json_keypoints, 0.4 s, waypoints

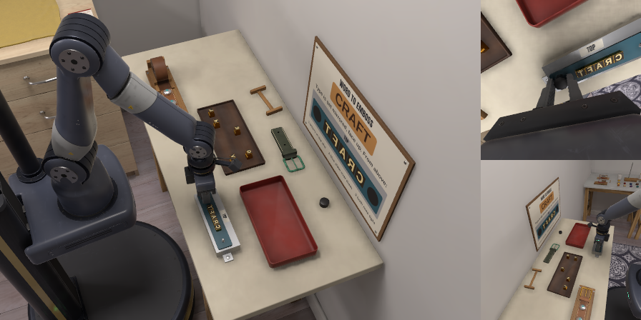R 347 -157 47, 0 0 -100, -25 -97 0, 26. Base. Camera 116 -862 1117, 27 56 -78, 90 -44 0
{"arm": {"points": [347.0, -156.9, 166.8, 352.5, -134.5, 46.9, 341.1, -178.9, 46.8]}, "base": [0.0, 0.0, 0.000]}

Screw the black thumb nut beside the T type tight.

{"arm": {"points": [347.8, -156.0, 167.5, 353.4, -125.9, 47.6, 341.6, -185.6, 47.5]}}
